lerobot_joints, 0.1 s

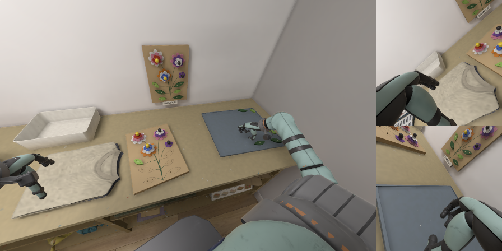R joints -12 49 34 97 95 -85 -5, 342 -567 88, 0 1 -100, 99 16 0, 24, tips 13 14 91, 14 65 92, 6 36 62. L joints 42 47 -16 136 105 -149 115, 419 205 253, 0 0 -100, -100 0 0, 81, tips 13 10 103, 18 -89 104, 3 -90 105. Torso joints 276. Base. Head -30 40. Camera 113 -44 607, 60 -38 -70, -50 -87 5
{"right_j1.pos": -12.0, "right_j2.pos": 49.3, "right_j3.pos": 34.0, "right_j4.pos": 96.8, "right_j5.pos": 95.1, "right_j6.pos": -85.0, "right_j7.pos": -4.7, "right_grip.pos": 30, "right_thumb_x.pos": 13.4, "right_thumb_y.pos": 14.1, "right_thumb_z.pos": 90.8, "right_index_x.pos": 13.7, "right_index_y.pos": 65.1, "right_index_z.pos": 91.6, "right_middle_x.pos": 5.6, "right_middle_y.pos": 36.4, "right_middle_z.pos": 62.2, "left_j1.pos": 42.3, "left_j2.pos": 47.1, "left_j3.pos": -15.9, "left_j4.pos": 136.2, "left_j5.pos": 105.3, "left_j6.pos": -148.8, "left_j7.pos": 115.4, "left_grip.pos": 100, "left_thumb_x.pos": 12.8, "left_thumb_y.pos": 10.3, "left_thumb_z.pos": 103.3, "left_index_x.pos": 17.8, "left_index_y.pos": -89.1, "left_index_z.pos": 104.3, "left_middle_x.pos": 3.4, "left_middle_y.pos": -89.5, "left_middle_z.pos": 105.2, "t1.pos": 275.7, "forward.pos": 0.0, "left.pos": 0.0, "turn_left.pos": 0.0, "pan.pos": -29.9, "tilt.pos": 40.1}

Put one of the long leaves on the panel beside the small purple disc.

{"right_j1.pos": -13.4, "right_j2.pos": 48.4, "right_j3.pos": 37.9, "right_j4.pos": 92.8, "right_j5.pos": 91.1, "right_j6.pos": -82.4, "right_j7.pos": -3.7, "right_grip.pos": 29, "right_thumb_x.pos": 13.4, "right_thumb_y.pos": 14.1, "right_thumb_z.pos": 90.8, "right_index_x.pos": 13.7, "right_index_y.pos": 65.1, "right_index_z.pos": 91.5, "right_middle_x.pos": 5.6, "right_middle_y.pos": 36.6, "right_middle_z.pos": 61.8, "left_j1.pos": 42.5, "left_j2.pos": 47.2, "left_j3.pos": -16.0, "left_j4.pos": 136.2, "left_j5.pos": 105.5, "left_j6.pos": -148.8, "left_j7.pos": 115.5, "left_grip.pos": 100, "left_thumb_x.pos": 12.8, "left_thumb_y.pos": 10.3, "left_thumb_z.pos": 103.3, "left_index_x.pos": 17.8, "left_index_y.pos": -89.1, "left_index_z.pos": 104.3, "left_middle_x.pos": 3.4, "left_middle_y.pos": -89.5, "left_middle_z.pos": 105.2, "t1.pos": 275.2, "forward.pos": 0.1, "left.pos": 0.0, "turn_left.pos": 0.0, "pan.pos": -29.9, "tilt.pos": 40.1}
